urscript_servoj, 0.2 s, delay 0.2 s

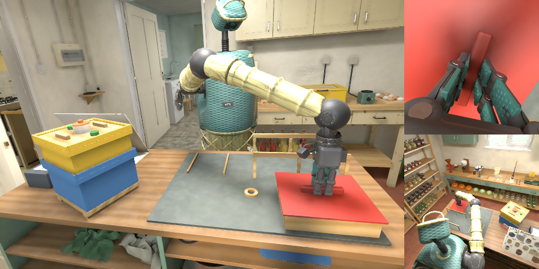R joints 107 -11 54 56 -51 -70 -28, 844 267 88, -1 0 -100, -99 12 1, 18. Torso joints 608. Base. Camera 1458 -23 497, -94 -10 -34, -8 99 -7
servoj([1.8699, -0.1963, 0.9407, 0.9772, -0.8911, -1.2274, -0.4967])
rq_move(215)
set_torso([0.608])
set_base([0.000, 0.000, 0.0000])

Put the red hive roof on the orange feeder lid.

servoj([1.9619, -0.1187, 0.9641, 1.0768, -0.8731, -1.2530, -0.4709])
rq_move(235)
set_base([0.000, 0.000, 0.0002])
